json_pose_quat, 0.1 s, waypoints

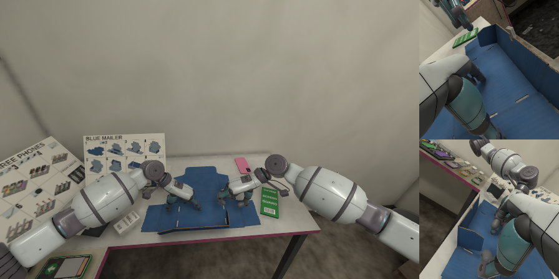R 619 -97 91, -3 29 -96, -7 96 29, 33, tips 24 21 137, 24 95 139, 8 54 93. L 657 111 17, 0 0 -100, -2 100 0, 85, tips 21 14 150, 21 -128 153, 8 -55 93. Base. Head -1 31. Camera 186 -2 675, 86 -1 -51, -1 -100 0
{"right": {"position": [0.619, -0.097, 0.091], "rotation": [0.008, 0.035, -0.989, -0.145], "gripper": 0.033, "thumb": [0.024, 0.021, 0.137], "index": [0.024, 0.095, 0.139], "middle": [0.008, 0.054, 0.093]}, "left": {"position": [0.657, 0.111, 0.017], "rotation": [0.001, -0.010, 1.000, -0.001], "gripper": 0.085, "thumb": [0.021, 0.014, 0.150], "index": [0.021, -0.128, 0.153], "middle": [0.008, -0.055, 0.093]}, "base": [0.000, 0.000, 0.000], "head": [-0.012, 0.544]}

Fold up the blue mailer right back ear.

{"right": {"position": [0.708, -0.119, 0.068], "rotation": [0.007, 0.024, -0.998, -0.050], "gripper": 0.032}, "left": {"position": [0.655, 0.115, -0.004], "rotation": [-0.004, -0.002, 1.000, 0.018], "gripper": 0.069, "thumb": [0.019, 0.007, 0.151], "index": [0.026, -0.112, 0.157]}}
